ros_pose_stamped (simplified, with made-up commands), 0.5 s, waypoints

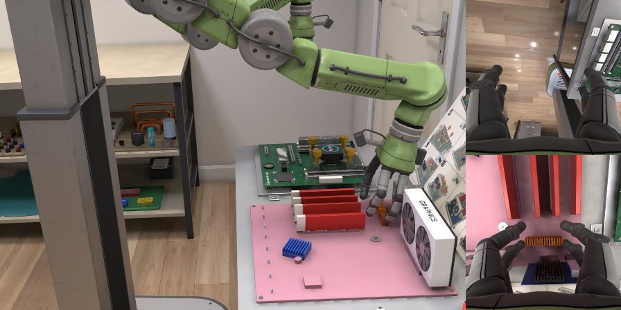R 566 -191 33, -29 -4 -96, -3 100 -3, 54, tips 18 -35 147, 18 35 146, -18 41 147, -18 -41 147. L 435 356 169, 0 0 -100, 13 -99 0, 126, tips 18 74 147, 18 -74 147, -18 -74 147, -18 74 147. Base. Camera 368 -1186 588, -8 91 -41, 100 7 -4
right_pose: {position: {x: 0.5662, y: -0.1905, z: 0.0327}, orientation: {x: 0.010, y: -0.989, z: 0.019, w: 0.147}}
right_gripper: {position: 0.0538}
right_thumb: {thumb_x: 0.0184, thumb_y: -0.0350, thumb_z: 0.1466}
right_index: {index_x: 0.0184, index_y: 0.0348, index_z: 0.1463}
right_middle: {middle_x: -0.0184, middle_y: 0.0409, middle_z: 0.1470}
right_ring: {ring_x: -0.0184, ring_y: -0.0410, ring_z: 0.1470}
left_pose: {position: {x: 0.4352, y: 0.3559, z: 0.1686}, orientation: {x: 0.998, y: 0.066, z: -0.002, w: 0.001}}
left_gripper: {position: 0.1261}
left_thumb: {thumb_x: 0.0184, thumb_y: 0.0740, thumb_z: 0.1466}
left_index: {index_x: 0.0184, index_y: -0.0741, index_z: 0.1465}
left_middle: {middle_x: -0.0184, middle_y: -0.0741, middle_z: 0.1465}
left_ring: {ring_x: -0.0184, ring_y: 0.0741, ring_z: 0.1465}
base: {forward: 0.0000, left: 0.0000, turn_left: 0.000}

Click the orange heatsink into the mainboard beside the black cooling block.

right_pose: {position: {x: 0.5657, y: -0.1903, z: 0.0437}, orientation: {x: 0.010, y: -0.989, z: 0.018, w: 0.147}}
right_gripper: {position: 0.0546}
right_thumb: {thumb_x: 0.0184, thumb_y: -0.0352, thumb_z: 0.1466}
right_index: {index_x: 0.0184, index_y: 0.0355, index_z: 0.1464}
right_middle: {middle_x: -0.0184, middle_y: 0.0268, middle_z: 0.1450}
right_ring: {ring_x: -0.0184, ring_y: -0.0256, ring_z: 0.1450}
left_pose: {position: {x: 0.4354, y: 0.3557, z: 0.1685}, orientation: {x: 0.998, y: 0.066, z: -0.002, w: 0.001}}
base: {forward: 0.0001, left: 0.0001, turn_left: 0.000}
